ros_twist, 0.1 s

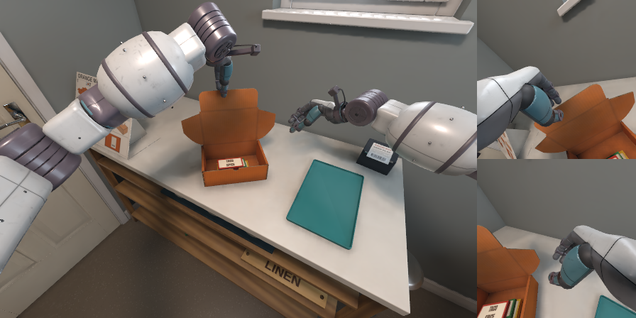R 838 -244 1057, 16 67 -72, 97 -24 0, 34, tips 21 31 153, 30 85 155, 6 85 154. L 861 21 1193, 23 2 -97, -97 -5 -24, 17, tips 21 -39 153, 30 -75 155, 6 -78 154. Base. Head -2 42. Camera 192 -3 1464, 75 -3 -67, -4 -100 0

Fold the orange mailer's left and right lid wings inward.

right_twist: {linear: {x: 0.000, y: 0.000, z: 0.000}, angular: {x: 0.00, y: 0.00, z: 0.00}}
right_gripper: {position: 0.034}
right_thumb: {thumb_x: 0.000, thumb_y: 0.000, thumb_z: 0.000}
right_index: {index_x: 0.000, index_y: 0.000, index_z: 0.000}
right_middle: {middle_x: 0.000, middle_y: 0.000, middle_z: 0.000}
left_twist: {linear: {x: 0.002, y: 0.003, z: -0.068}, angular: {x: 0.00, y: 0.00, z: 0.00}}
left_gripper: {position: 0.009}
left_thumb: {thumb_x: 0.001, thumb_y: -0.021, thumb_z: 0.000}
left_index: {index_x: 0.000, index_y: 0.021, index_z: -0.004}
left_middle: {middle_x: 0.000, middle_y: 0.013, middle_z: 0.000}
cmd_vel: {linear: {x: 0.000, y: 0.000}, angular: {z: 0.00}}
head: {pan: 0.00, tilt: 0.00}
